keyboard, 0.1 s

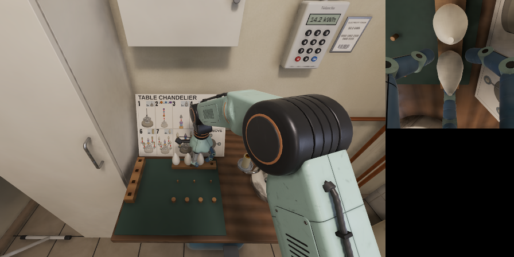R 33 577 454, 0 100 0, 50 0 87, 46, tips 0 -31 146, 27 16 146, -26 15 146. Base. Head 0 41. Camera 636, 0 66 75, 100 0 0

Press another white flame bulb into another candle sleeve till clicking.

> x8 thumb 0 2 0 index -2 -1 0 middle 2 -1 0
